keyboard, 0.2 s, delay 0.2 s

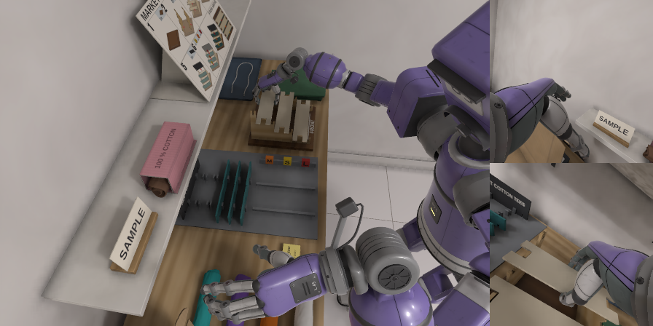R 45 887 1049, -3 100 -3, -99 -3 16, 53, tips 15 12 124, 23 80 125, 6 80 125, -11 43 56. L -40 508 197, -73 55 41, 63 31 71, 96, tips 15 12 123, 21 -106 124, 4 -106 125, -13 -107 122. Base. Camera 1026, -4 77 63, 100 5 0

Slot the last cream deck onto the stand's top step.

R> f1 x14 thumb 0 -13 2 index 1 6 0 middle 1 6 1
